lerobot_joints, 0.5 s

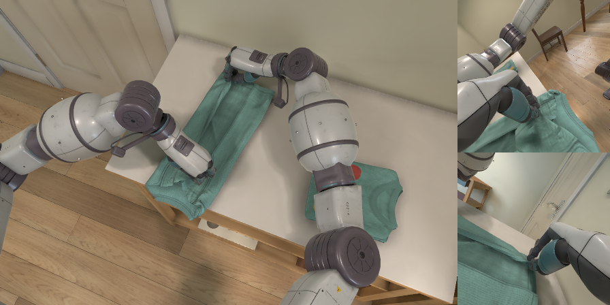R joints 104 18 -60 59 112 -59 -62, 927 85 818, 6 43 -90, 12 89 44, 0, tips 22 50 154, 32 66 155, 4 59 154. L joints 90 41 -49 117 91 -82 -30, 607 48 838, 0 -1 -100, 9 100 -1, 0, tips 21 -50 154, 30 -66 155, 6 -60 154. Torso joints 282. Base. Camera 360 -210 1743, 34 21 -92, 40 -91 -6
{"right_j1.pos": 103.8, "right_j2.pos": 18.1, "right_j3.pos": -59.9, "right_j4.pos": 58.6, "right_j5.pos": 112.4, "right_j6.pos": -58.7, "right_j7.pos": -61.6, "right_grip.pos": 0, "right_thumb_x.pos": 21.9, "right_thumb_y.pos": 50.0, "right_thumb_z.pos": 153.9, "right_index_x.pos": 32.2, "right_index_y.pos": 65.7, "right_index_z.pos": 155.5, "right_middle_x.pos": 3.6, "right_middle_y.pos": 59.3, "right_middle_z.pos": 154.0, "left_j1.pos": 89.8, "left_j2.pos": 41.0, "left_j3.pos": -48.7, "left_j4.pos": 116.7, "left_j5.pos": 91.4, "left_j6.pos": -82.4, "left_j7.pos": -30.2, "left_grip.pos": 0, "left_thumb_x.pos": 21.3, "left_thumb_y.pos": -49.7, "left_thumb_z.pos": 153.8, "left_index_x.pos": 30.0, "left_index_y.pos": -65.8, "left_index_z.pos": 155.3, "left_middle_x.pos": 5.6, "left_middle_y.pos": -60.3, "left_middle_z.pos": 154.1, "t1.pos": 282.5, "forward.pos": 0.0, "left.pos": 0.0, "turn_left.pos": 0.0}

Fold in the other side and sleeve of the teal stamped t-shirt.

{"right_j1.pos": 103.3, "right_j2.pos": 18.1, "right_j3.pos": -59.5, "right_j4.pos": 58.4, "right_j5.pos": 112.5, "right_j6.pos": -58.6, "right_j7.pos": -62.3, "right_grip.pos": 0, "right_thumb_x.pos": 25.4, "right_thumb_y.pos": 85.6, "right_thumb_z.pos": 137.5, "right_index_x.pos": 28.0, "right_index_y.pos": 41.0, "right_index_z.pos": 143.8, "right_middle_x.pos": 6.5, "right_middle_y.pos": 49.0, "right_middle_z.pos": 148.2, "left_j1.pos": 93.3, "left_j2.pos": 38.8, "left_j3.pos": -52.7, "left_j4.pos": 116.8, "left_j5.pos": 86.8, "left_j6.pos": -87.2, "left_j7.pos": -26.5, "left_grip.pos": 0, "left_thumb_x.pos": 25.6, "left_thumb_y.pos": -85.6, "left_thumb_z.pos": 136.5, "left_index_x.pos": 28.6, "left_index_y.pos": -41.7, "left_index_z.pos": 144.3, "left_middle_x.pos": 6.9, "left_middle_y.pos": -49.6, "left_middle_z.pos": 147.9, "t1.pos": 282.4, "forward.pos": 0.0, "left.pos": 0.0, "turn_left.pos": 0.0}
